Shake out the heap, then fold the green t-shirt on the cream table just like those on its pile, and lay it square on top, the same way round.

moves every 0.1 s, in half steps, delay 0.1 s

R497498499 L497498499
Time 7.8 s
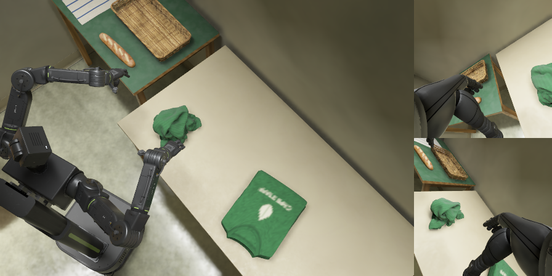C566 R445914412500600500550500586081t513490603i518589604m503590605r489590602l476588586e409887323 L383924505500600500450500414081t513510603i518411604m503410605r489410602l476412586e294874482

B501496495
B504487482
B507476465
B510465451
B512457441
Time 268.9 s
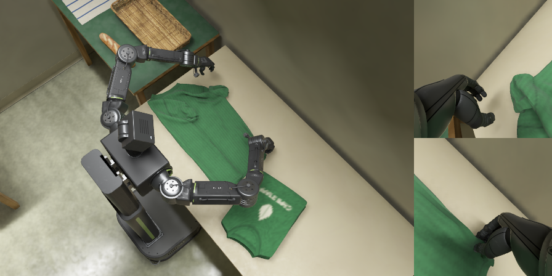C566 R550999451486599490579517559000t513529605i522540605m504542607r489538602l477540592e522926372 L480978552500600500413500450034t513483604i518437605m503437605r489437602l477435592e389908530

L503514489500478500500t500496500m500501500
L503520485500470500500t500499500m500501500l500501500e516518500
L504524482500468500500t500496500i500502500m500501500
L504528479502466499500t501490498i500505499m500503499
L506532478502466499500t500501500i500500501m500501500
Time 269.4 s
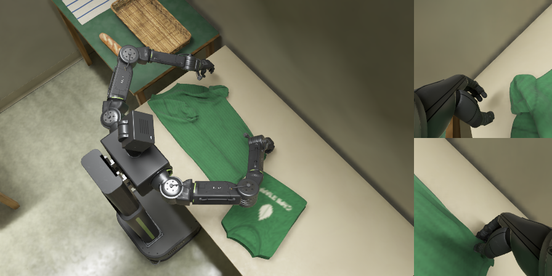C566 R550999451486599490579517559000t513529605i522540605m504542607r489538602l477540592e522926372 L481982550500600500423500436028t513480604i518440605m503439605r490439602l477437592e392911530

L507532476500466500500i500498501
L507532476500468500500m500499501
L506530478500468500500i500499500
L504528479500468500500
L504524482500468500500
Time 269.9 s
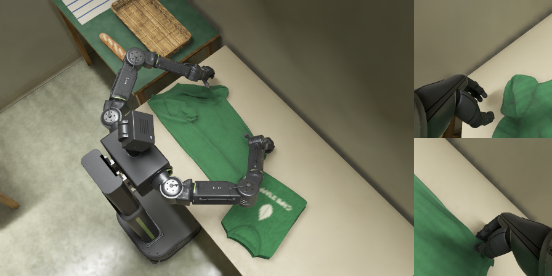C566 R550999451486599490579517559000t513529605i522540605m504542607r489538602l477540592e522926372 L483989545500600500442500418030t513481604i518439606m503439605r490439602l477437592e399915529

L503520485500470500500
L501514490502478499500
hold
hold
hold
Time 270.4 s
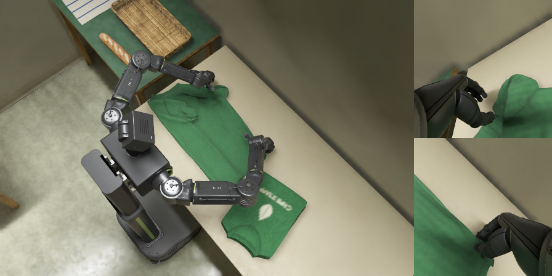C566 R550999451486599490579517559000t513529605i522540605m504542607r489538602l477540592e522926372 L483993543500600500457500410030t513482604i518439606m503439605r490439602l477437592e403917528

hold
L500508500500498500500t500499501i500501500m500501500r500501500l500501500
L501516502500496500500
L503526505500494500500t500499500e521512493
L504532507500492500500
L505536509500492500500
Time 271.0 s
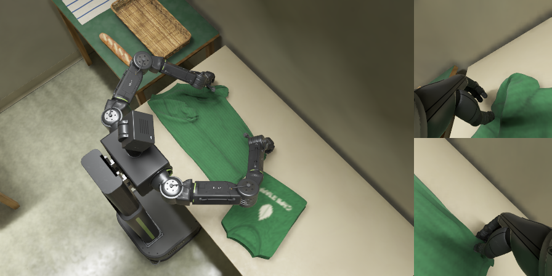C566 R550999451486599490579517559000t513529605i522540605m504542607r489538602l477540592e522926372 L484996543500600500460500409028t513481605i518440606m503440605r490440602l477438592e406919527

L504538507500492500500
L504532507500494500500
L503528505500494500500
L502516503
hold
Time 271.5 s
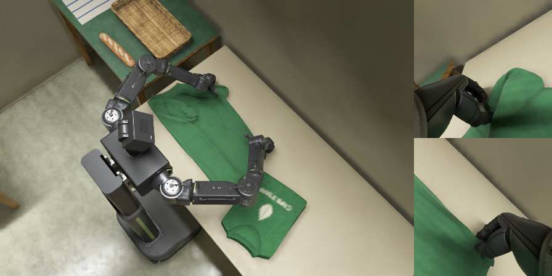C566 R550999451486599490579517559000t513529605i522540605m504542607r489538602l477540592e522926372 L485999545500600500465500406028t513481604i518440606m503440605r490440602l477438592e409924525

hold
hold
Lt500498500i500504500m500503500r500502500l500502500
Lt500496500i500507500m500505500r500505500l500504500
Li500507500m500505500l500504500
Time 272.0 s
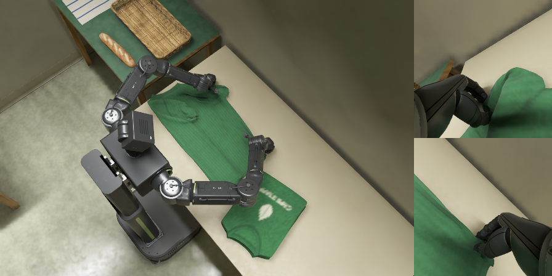C566 R550999451486599490579517559000t513529605i522540605m504542607r489538602l477540592e522926372 L485999545500600500465500406025t512481604i518443606m503443605r490442602l477440592e409924525

Lt501496500i500507499m500505500r500505500l500505500
Lt501496500i500507499m500505500r499505500l500505500
Lt501496500i500506500m500505500r499505500l500505500
Lt500495500i500504500m500506500r500505500l500506500
Lt500495500i500505500m500506500r500505500l500506500
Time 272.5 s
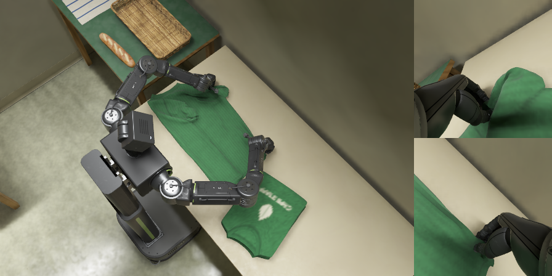C566 R550999451486599490579517559000t513529605i522540605m504542607r489538602l477540592e522926372 L485999545500600500465500406013t512477605i518453606m503451606r489450602l477447592e409924525

Lt500495500i500506500m500506500r500505500l500506500
Lt501494500m500506500r500505500l500506500
Lt501494500i500506499m500506500r500505500l500506500
Lt501493500m500506500r500505500l500506500
Lt501496499i500501500m500502499r500506500l501505500
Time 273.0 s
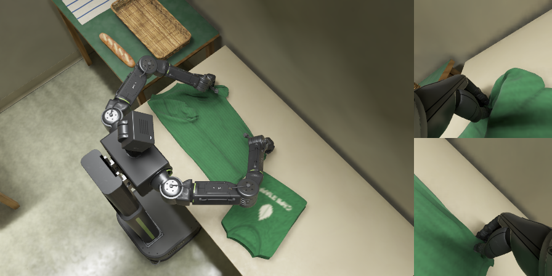C566 R550999451486599490579517559000t513529605i522540605m504542607r489538602l477540592e522926372 L485999545500600500465500406002t512473605i518460605m503458607r489457602l476457592e409924525

Lt501489497i499504499m501505498
Lt502482495i499508497m501506497
Lt502480494i499510496m501507497
Lt502480493
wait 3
L499504503
hold
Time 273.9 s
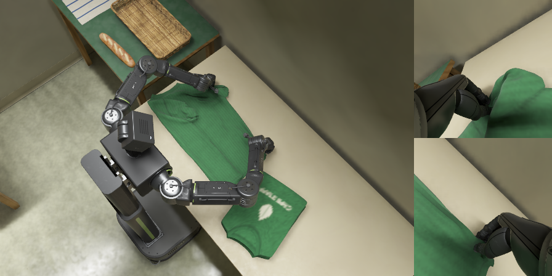C566 R550999451486599490579517559000t513529605i522540605m504542607r489538602l477540592e522926372 L485999545500600500465500406000t512471605i520461605m503460606r489462602l477460592e409924525

hold
hold
L497504502
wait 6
L498498501503502498500
L497492502505504497500
L497480504505506497500
